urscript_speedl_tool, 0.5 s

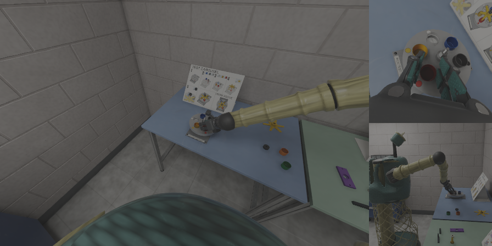R 131 588 558, -31 74 60, 89 0 45, 37. Camera 1466, 0 71 70, 100 0 0

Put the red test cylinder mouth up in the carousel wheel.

speedl(in_tool([0.000, 0.001, -0.001, 0.00, 0.00, 0.00]), a=5)
rq_move(147)
